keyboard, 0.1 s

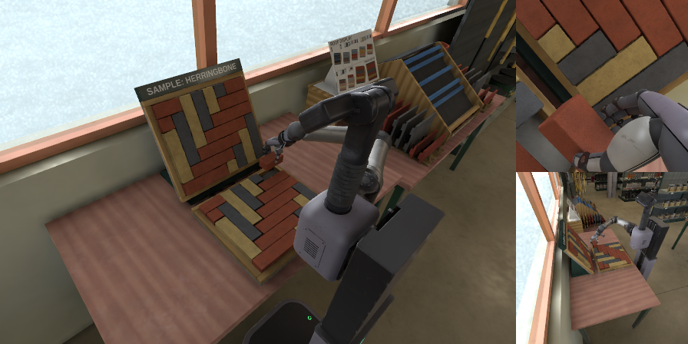R 101 801 1002, 0 100 0, -69 0 72, 43, tips 13 11 105, 18 67 105, 4 67 105, -10 67 102. Base. Camera 1720, 4 66 75, 100 -6 0

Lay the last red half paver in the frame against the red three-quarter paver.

> x15
